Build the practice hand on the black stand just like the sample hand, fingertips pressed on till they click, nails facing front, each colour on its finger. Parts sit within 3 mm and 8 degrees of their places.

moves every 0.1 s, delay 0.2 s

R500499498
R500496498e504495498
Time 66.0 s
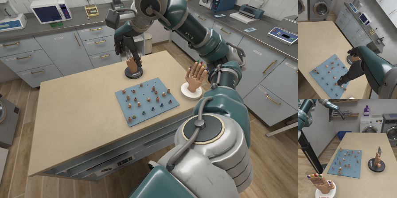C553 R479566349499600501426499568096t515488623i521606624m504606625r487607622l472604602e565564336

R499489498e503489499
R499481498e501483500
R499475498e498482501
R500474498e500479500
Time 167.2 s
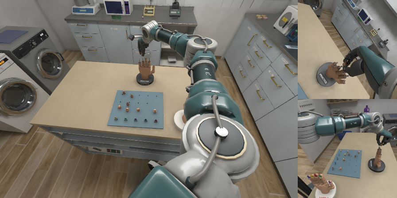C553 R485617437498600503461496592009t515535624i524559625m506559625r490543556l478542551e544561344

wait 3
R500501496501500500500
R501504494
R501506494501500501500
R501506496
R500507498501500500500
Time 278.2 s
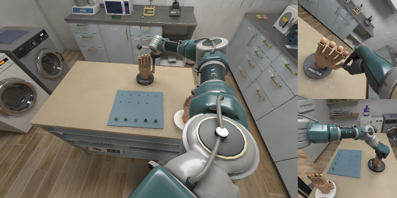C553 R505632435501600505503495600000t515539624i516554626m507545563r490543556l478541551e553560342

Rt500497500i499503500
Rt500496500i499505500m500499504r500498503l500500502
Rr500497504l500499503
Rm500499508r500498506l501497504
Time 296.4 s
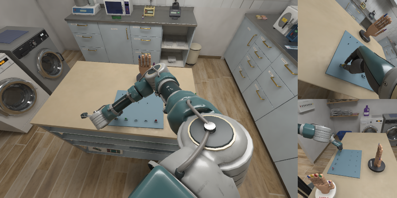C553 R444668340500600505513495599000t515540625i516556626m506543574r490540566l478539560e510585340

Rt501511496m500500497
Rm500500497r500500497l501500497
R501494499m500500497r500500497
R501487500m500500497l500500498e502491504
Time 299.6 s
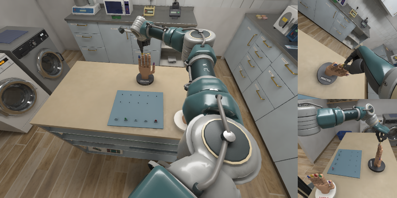C553 R485610435500600506511494599000t515541624i517555625m506545563r490543556l478542551e540555345

hold
R501499497
hold
hold
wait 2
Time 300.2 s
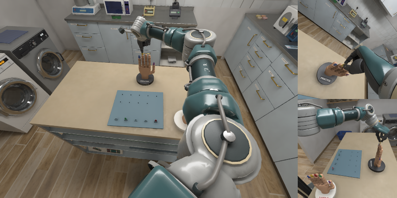C553 R485610435500600506511494599000t515541624i517555625m506545563r490543556l478542551e540555345

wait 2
R500501497502501500500
R501504496504501500500
R501506496504501500500
R501506497503501500500e500500500
R500507498
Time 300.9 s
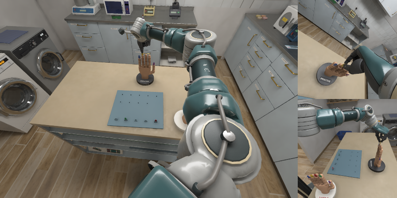C553 R485612435500600509512491599000t515541624i517555625m506545563r490543556l478542551e542556345

R500507498
R500506498
R500504497
R500502497
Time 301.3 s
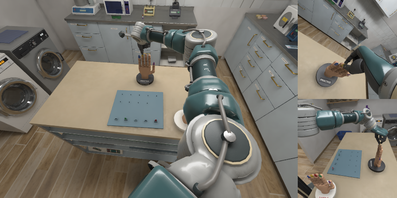C553 R485614435500599511513489599000t515541624i517555625m506545563r490543556l478542551e542556345

hold
hold
hold
R500499498t501505498i500495498
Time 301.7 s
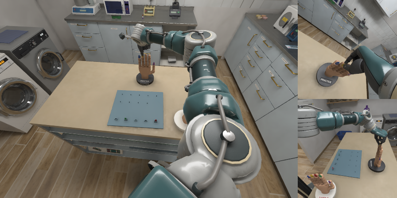C553 R485616435500599511513489599000t515541624i517555625m506545563r490543556l478542551e542556345

Rt500499500i500499500
R500500498i500501500
Rt500499500i500502500
Rt500498500i500502500
Rt500497500i500503500
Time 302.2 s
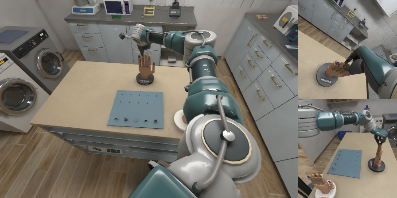C553 R485616435500599511513489599000t515540624i516555625m506545563r490543556l478542551e542556345

Rt501496500i500503500m500500501
Rt500496500m500500502r500498504l500500503
Rt500497500i499502500m500499507r500499504l500499504
Rm500499504r500499507l501498506
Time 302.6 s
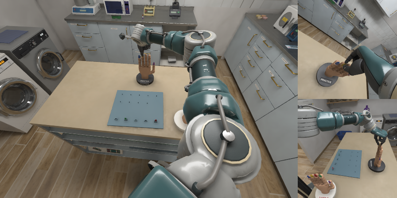C553 R485616435500599511513489599001t516536624i516559625m506545563r490543556l478542551e541556345

Rm500499507r500499505
Rt500499500m500500505r500499504l500500502
Rm500500505r500500502l500500502
R500495498r500500502
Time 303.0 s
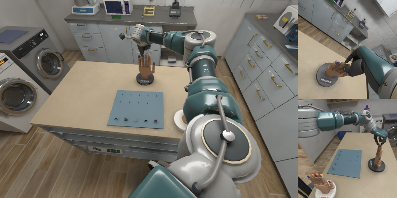C553 R485616435500599511513489599003t515534624i516561625m507543569r490541563l478540557e541556345

R500489497
R498485489l501499501
R494485476
R490493461
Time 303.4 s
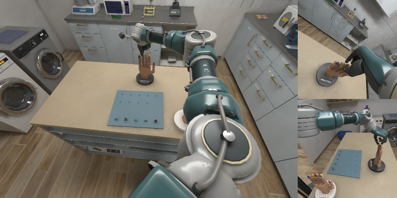C553 R485614435500599511513489599004t515533624i516561625m507543574r490540566l478540559e542556345

R485505448499500500500
R483518440
R482526437e509505497
R483531437498500500500e503504499
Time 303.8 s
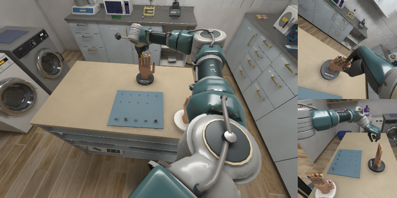C553 R482611421500599511513489599004t515533624i516561625m507543574r490540566l479539560e548555344

R483533437
R483535438498499500500
R483534438
R483534439498500499500
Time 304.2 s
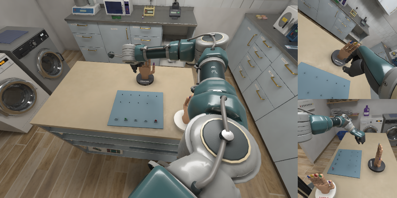C553 R474625394500600510512490599004t515533624i516561625m507543574r490540566l479539560e550558343

R483534439e479515504
R483534439e475516504
R483533439499499500500e472518503
R484532441e470522501
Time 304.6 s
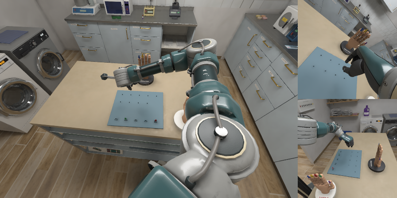C553 R468639370500600508512492599004t515533624i516561625m507543574r490540566l479539560e542565345

R486530446e469523499
R488528455
R490526464
R494522476499500499500
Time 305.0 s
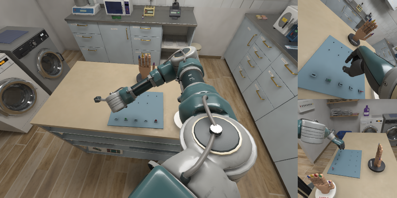C553 R462651350500600507511493599004t515533624i516561625m507543574r490540566l479539560e532572345

R497516487
R499509495
R500504498
hold
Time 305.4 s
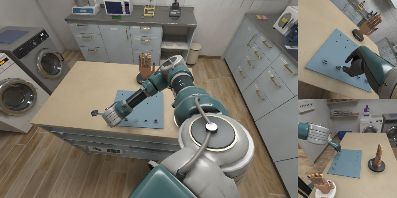C553 R460660339501600506512494599004t515533624i516561625m507543574r490540566l479539560e525579343

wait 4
R500499499
hold
hold
R500500499
hold
hold
hold
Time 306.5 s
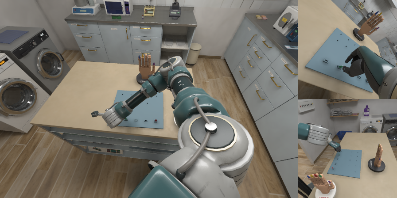C553 R460661339501600506512494599004t515533624i516561625m507543574r490540566l479539560e525580343

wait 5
R500502499
R501506499501501501500
R501511499
R501514499
R501512499500501500500e496503499
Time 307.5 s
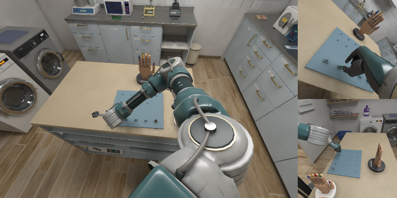C553 R460663339500600506512494599004t515533624i516561625m507543574r490540566l479539560e525580343

R501508499
hold
hold
hold
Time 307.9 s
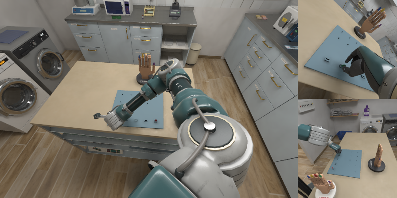C553 R460667339500600506513494599004t515533624i516561625m507543574r490540566l479539560e523582342

R500500499t500502500i500498500
Rt500504500i501496500
R500501498
R500500498t499504500i500496500
Rt500503500i500496500
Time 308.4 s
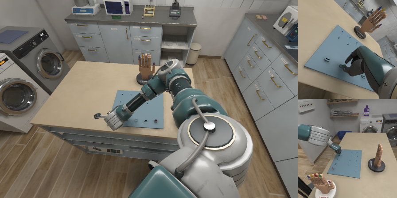C553 R460667339500600506513494599000t515536624i516558625m507543574r490540566l479539560e523582342

Rt500503500i500496500
Rt500504500i501495500
Rt500502499i500498499
Rt501506498i501494497m500500498r500500498l500500498
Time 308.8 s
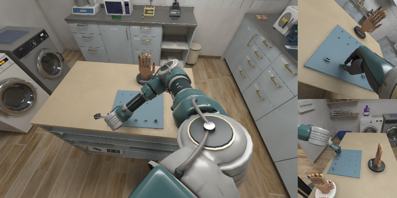C553 R460668339500600506513494599000t515539624i516554626m507543574r490540566l479539560e523582342

Rt501510496i502490495m500500497r500500497
Rt502512496m500500497r500500497l501500497
Rt502514496i502489496m500500497r500500497
R500498498i502488496m500500497r500500497l501501497
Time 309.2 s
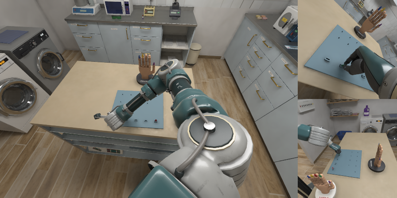C553 R460668339500600506513494599000t515539624i517552626m507543572r490540564l479539558e523582342

R500494499t501511496m500500497r500500497
R500488500
R503480506t501511496m500500497r500501497l500500498
R507475515
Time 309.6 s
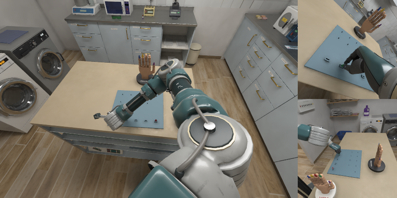C553 R460666339500600506513494599000t515541624i517553626m507544568r490540561l479540555e523582342

R513471529m500500497r500501497l500500498
R517469541e533472505
R520468549500499500500e537469503
R521468552t502511497m500501498r500501499l500501499
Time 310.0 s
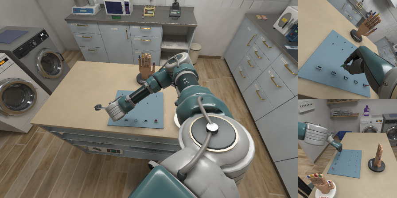C553 R464655351500600506513494599000t515541624i517553626m507544564r490541557l479540552e534573345

R522469552
R522469552
R522468553500499500500
R522468553
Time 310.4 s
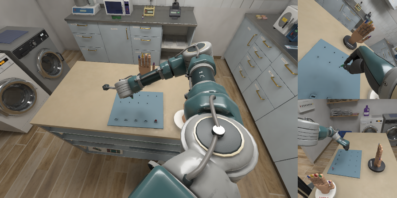C553 R471644369500600506512494599000t515541624i517553626m507544563r490542556l478541551e544565344

R522468553
R521468553500499501500e514487496
R522469553e510488497
R522468552e506491498
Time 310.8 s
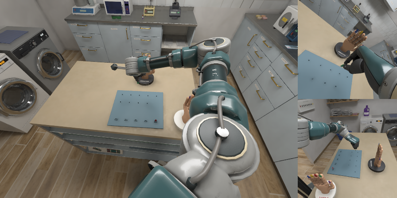C553 R480631392500600506511494599000t515541624i517553626m507545563r490542556l478541551e554560342

R522469552e500495500
R521468551501499500500e495493503
R520471548
R517474543
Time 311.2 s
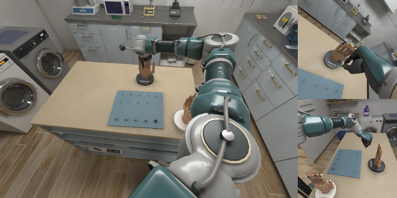C553 R489619414500600505510495599000t515541624i517553626m507545563r490542556l478541551e557556341

R515481535
R512487527
R508494517
R504500509t503511496r499501499l500501499
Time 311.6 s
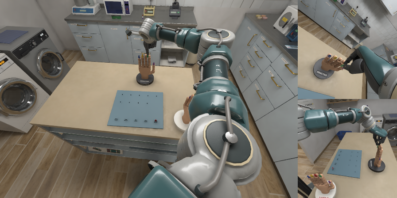C553 R495610431500600506509494599000t515541624i517553626m507545563r490542556l478541551e553554342

hold
R501500499
hold
hold
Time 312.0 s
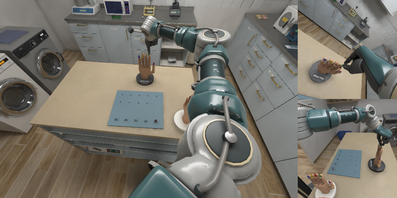C553 R497610435500600506509494599000t516541624i517553626m507545563r490543556l478542551e550554343

hold
hold
hold
R500499497
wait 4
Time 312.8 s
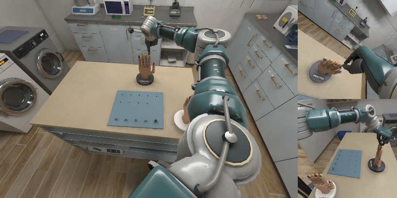C553 R497610435500600506509494599000t516541624i517553626m507545563r490543556l478542550e550554343

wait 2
R501502497502500500500
R502505497504500499500
R502507497504500499500
R500507498
R500507498
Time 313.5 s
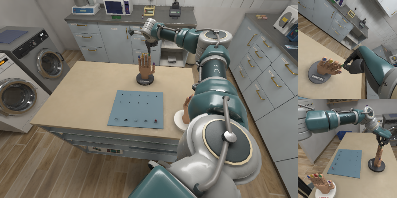C553 R497611435501600510509490599000t516541624i517553626m507545563r490543556l478542550e551555343

R500507498
R500506498
R500505497
R500503497
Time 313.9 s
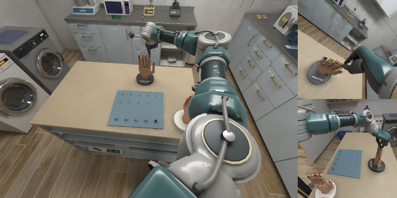C553 R497615435501599510509490599000t516541624i517553626m507545563r490543556l478542550e551556343

hold
hold
hold
hold
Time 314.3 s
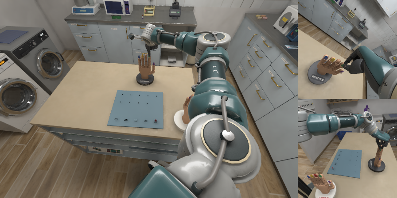C553 R497616435501599510509490599000t516541624i517553626m507545563r490543556l478542550e551556343

R500500498t501506498i500493498
Rt500499500i500499500
Ri500501500
Rt500499500i500501500
Rt500499500i500503500
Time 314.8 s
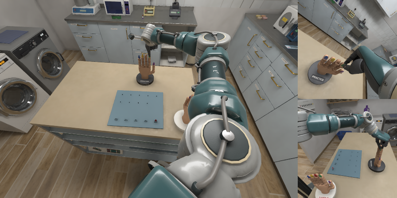C553 R497616435501599510509490599000t515539625i517554626m507545563r490543556l478542550e551556343

Rt501498500i500505500
Rt500494499i499511499m500499504r500499504l500499503
Rt500494499i498513498m500498507
Rt500497500i499506498m500499509r500498507l501498506
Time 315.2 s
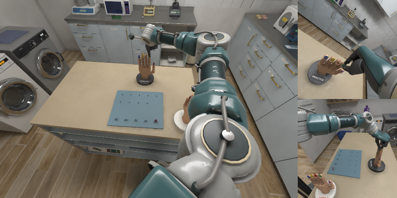C553 R497616435501599510509490599000t516536625i517554626m507544563r490543556l478542551e551556343

Ri500501500l501499503
Rt500501500i500497501m499501504r500500503
Rr500500502l500500502
Rr500500502
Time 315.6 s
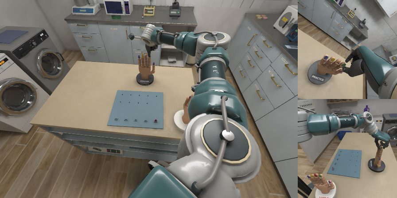C553 R497616435501599510509490599006t515532624i516563625m507543572r490540563l478540556e551556343

R500496498m500500501
R500490497r500500502l501500502
R501485489
R502485476
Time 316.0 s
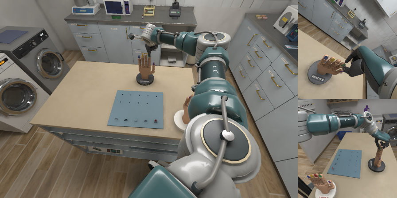C553 R497615435501599510509490599004t515533624i516561626m506543574r490541565l478540558e551556343

R504492460
R506505446
R507518438499500500500
R506527435
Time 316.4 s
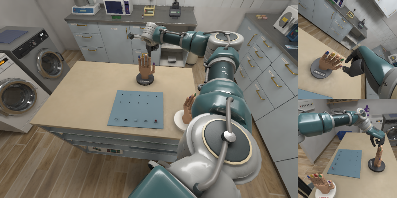C553 R499611424501599511509489599004t515533624i516561626m506543574r490541566l479540559e559555340

R505531435498500500500
R505533436
R506534436498500500500
R506535437498500500500
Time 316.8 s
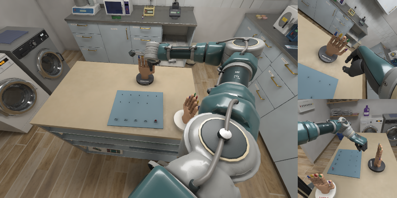C553 R501623396500599510510490599004t515533624i516561626m506543574r490541566l479540559e573556332

R507534437
R506534437
R506534437498500500500
R506534437
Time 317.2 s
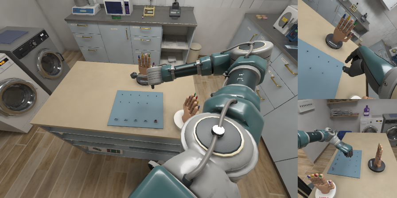C553 R504636374500600509510491599004t515533624i516561626m506543574r490541566l479540559e577556330

R506532440
R505531445e486510510
R504528454
R503525465
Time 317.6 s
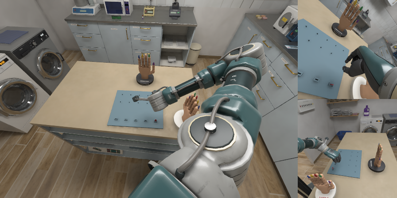C553 R507651348500600507510493599004t515533624i516561626m506543574r490541566l479540559e574560332

R503522475
R501517486
R501510494
hold
